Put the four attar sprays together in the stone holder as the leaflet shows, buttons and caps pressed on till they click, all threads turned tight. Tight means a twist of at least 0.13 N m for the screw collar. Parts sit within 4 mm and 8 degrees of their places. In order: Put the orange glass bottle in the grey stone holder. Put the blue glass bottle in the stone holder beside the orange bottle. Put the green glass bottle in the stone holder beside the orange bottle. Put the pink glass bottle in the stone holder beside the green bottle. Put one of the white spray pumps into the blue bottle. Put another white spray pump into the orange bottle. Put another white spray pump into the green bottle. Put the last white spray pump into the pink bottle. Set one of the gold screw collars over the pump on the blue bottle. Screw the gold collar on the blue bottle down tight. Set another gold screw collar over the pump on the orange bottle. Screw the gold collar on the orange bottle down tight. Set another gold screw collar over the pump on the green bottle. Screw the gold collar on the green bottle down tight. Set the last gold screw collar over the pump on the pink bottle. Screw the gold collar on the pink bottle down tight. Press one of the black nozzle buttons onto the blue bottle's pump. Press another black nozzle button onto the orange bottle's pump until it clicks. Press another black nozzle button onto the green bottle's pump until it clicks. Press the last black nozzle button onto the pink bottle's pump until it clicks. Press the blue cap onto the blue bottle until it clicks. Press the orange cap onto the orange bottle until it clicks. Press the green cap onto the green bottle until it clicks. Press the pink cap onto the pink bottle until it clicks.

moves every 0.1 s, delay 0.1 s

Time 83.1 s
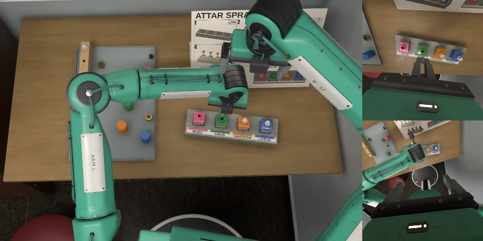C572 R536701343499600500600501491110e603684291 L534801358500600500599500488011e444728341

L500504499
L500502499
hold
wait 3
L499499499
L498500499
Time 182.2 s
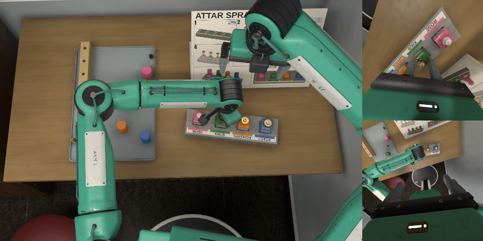C572 R535701344499600500600501491110e603685291 L534820359500600500452500588035e442754346

hold
hold
L500498499500486499500e501497500
L500498499500471499500
L499497499500457499500
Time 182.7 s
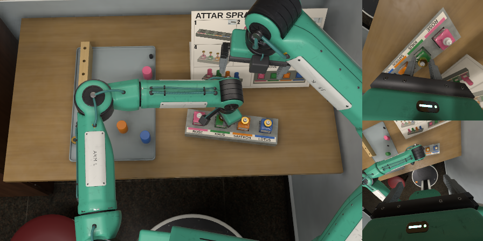C572 R535701343499600500600501491110e603684291 L534820359500600500446500584035e442753346

L499498498500448500500e502497500
L499498499500444500500
L500499499500443500500e503496500
L500499499500443500500
L500499499500443500500e501493499
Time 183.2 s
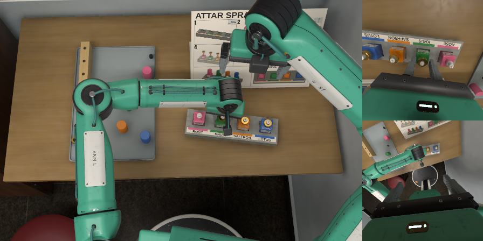C572 R535701343499600500600501491110e604684291 L534819358501600501400501508035e442751346

L500499499500443500500
L500499499500443500500
L500499499500443500500e502497500
L499499499500443500500
L500499499500443499500e500493499
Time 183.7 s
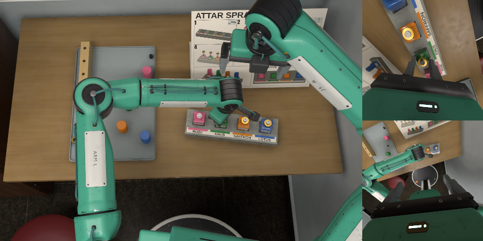C572 R535701343499600500600501491110e603684291 L534819358501600501443501418035e443749346

L500500499500444499500
L500499499500443500500
L500499499499443500500e502493499
L499499499500443500500
L499499499500443500500
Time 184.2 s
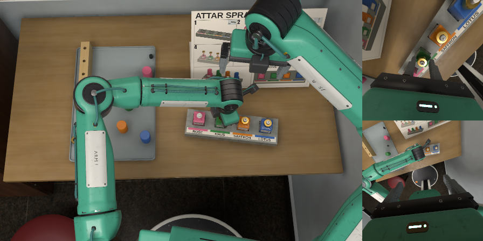C572 R535701343499600500600501491110e603684291 L534819358501600501541500409035e443745345

L500499499500443500500e502494499
L500499500500443499500
L500499499500443499500e503493499
L499500498499443500500
L500499499500443500500e503491498
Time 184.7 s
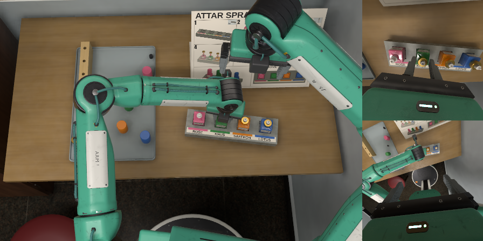C572 R535701343499600500600501491110e604684291 L534820358501600501599499490035e444741345

L500499499500443500500
L500498499500443499500e504491498
L500499499500445499500
L500499499500452500500
L499500499500463500500e503493498
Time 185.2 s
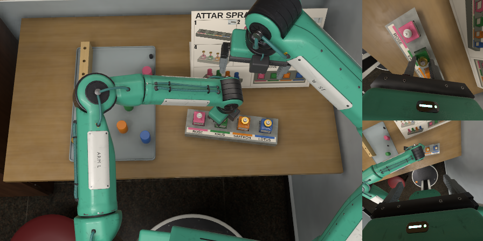C572 R535701343499600500600501491110e603684291 L534819358501600501560499580035e446736344

L499499499500479500500
L500499499500492500479
L500499499500499500500
hold
hold
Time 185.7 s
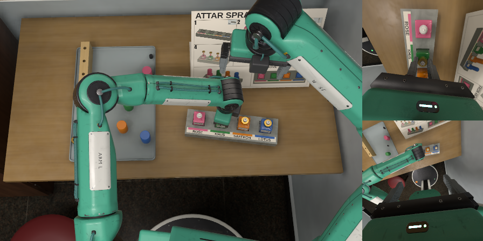C572 R535701343499600500600501491110e603684291 L534819358501600500528499596026e447734343

L500500499500503500500
L500500499500514500500
L500500499500528500500
L500500499501542500500e497511503
L500500499501552500500e498511503
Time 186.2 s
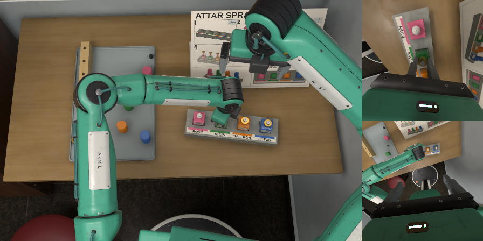C572 R535701343499600500600501491110e603684291 L534819358501600500553499585026e447735343

L500500499500556500500
L500500499500558500500e498513503
L500500499500557500500
L500500499500557500500e498510502
L500500499500557500500
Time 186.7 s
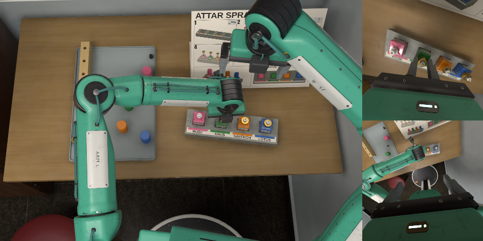C572 R535701343499600500600501491110e604684291 L534819358500600501600500499026e445741345

L500500499500557500500e499510502
L500500499500557500500
L500500499500557500500e497507501
L500500499500557500500
L500500499500557500500
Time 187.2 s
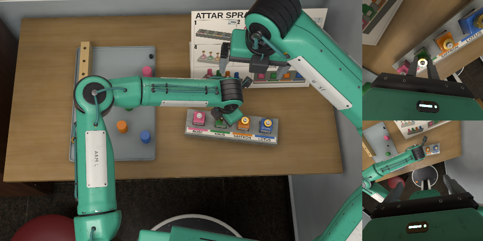C572 R535701343499600500600501491110e604684291 L534820358501600501549501413026e444745345

L500500499500557500500e499507501
L499500499500557500500
L499500499500557500500
L500500499500557500500e499508501
L500500499500557500500
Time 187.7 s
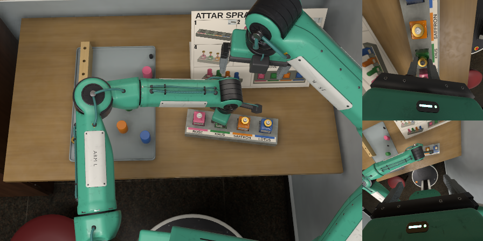C572 R535701343499600500600501491110e603684291 L534820358501600501450501413026e442749346

L500500499500557500500e501506501
L500500499501557500500
L500500499501558500500e502506501
L500500499500558500500
L500500499500557500500e502506501
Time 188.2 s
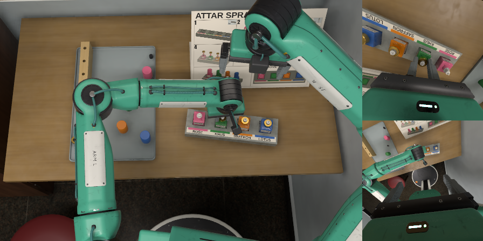C572 R535701343500600500600500491110e604684291 L534820358501600501400501500026e442751346

L500500499501557500500
L500501499501556500500e500502500
L500501499500548500500
L500500499500537500500
L500500499500521500500
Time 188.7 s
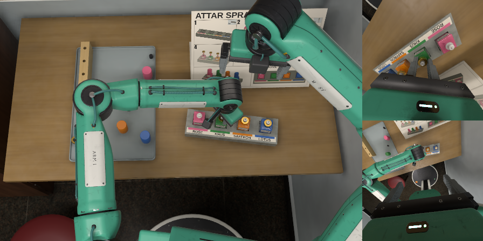C572 R535701343499600500600501491110e603684291 L534820358501600500442500581026e442753346

L500500499501507500510
L500500499501501500500
hold
hold
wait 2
L500499499500486500500
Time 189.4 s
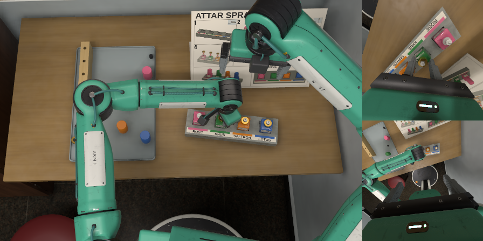C572 R535701343499600500600501491110e603684291 L534820358501600501452500588036e442753346

L500499499499471501500
L499499499499457501500e503496500
L500499499500448500500
L500498500501444500500
L499499499500443500500e503497500
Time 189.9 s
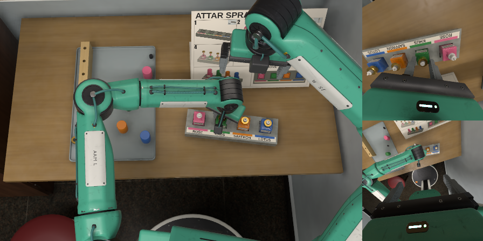C572 R535701343499600500600501491110e603684291 L534820358500600500408500539036e442752346

L499499499500443500500
L500499499500443500500e503495500
L500499499500443500500
L500499499500443500500e502493499
L499500499500443501500
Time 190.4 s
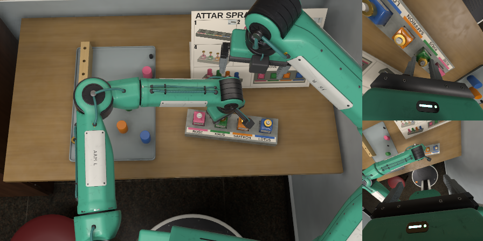C572 R535701343499600500600501491110e604684291 L534820358501600500420500440036e443750346

L500498499500443501500
L500498499501443500500e502497500
L500500500501443500500e501493499
L500500499500443500500
L500499499500443500500
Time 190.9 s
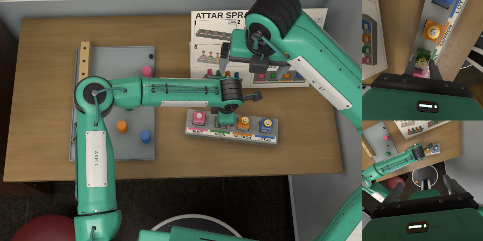C572 R535701343500600500600501491110e603684291 L534820358500600500512500401036e444746346

L499498499500443500500e501493499
L499499499500443500500
L500499499500443500500e503493499
L500500499500443500500
L500499499501443500500e504493499
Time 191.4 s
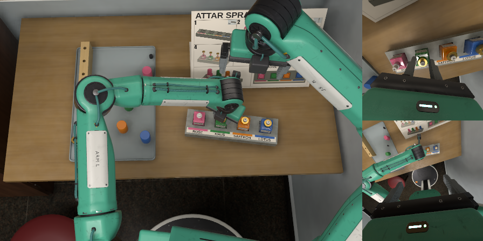C572 R535701343500600500600500491110e603684291 L534820358500600500592500460036e444743345

L500499499501443500500
L500499499500443500500e504490498
L500499499500444500500
L500498499500443500500
L499499499500444500500e504491498
